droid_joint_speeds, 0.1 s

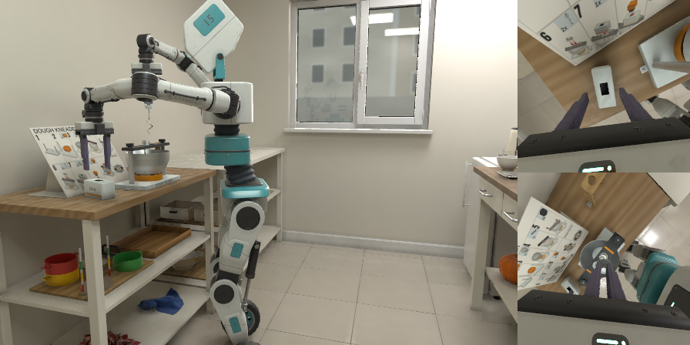R joints 142 27 -107 92 -45 99 146, 385 -119 1231, 0 -1 -100, -100 -9 0, 13. L joints 102 33 -104 80 -79 85 1, 539 191 983, 0 0 -100, -71 -70 0, 74. Torso joints 389. Base. Camera 109 1724 1189, -12 -98 -16, -99 12 0

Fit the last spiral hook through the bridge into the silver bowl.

[-0.12, -0.07, -0.03, 0.21, -0.07, -0.28, 0.16, 1.00, 0.00, -0.01, 0.00, 0.00, 0.00, 0.00, 0.01, 0.42, 0.000, 0.000, 0.000, 0.00]
